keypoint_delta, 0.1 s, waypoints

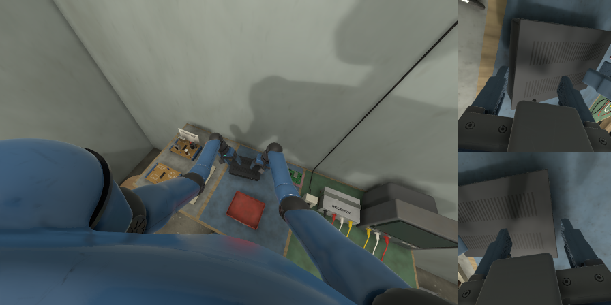R 180 839 452, -20 98 6, 94 21 -27, 72. L 33 841 495, 48 87 -15, 83 -50 -24, 72. Base. Camera 1700, 0 83 56, 100 0 0

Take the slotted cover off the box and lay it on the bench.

R495509501502501499502500501 L504509498500501500500500501 B500500500
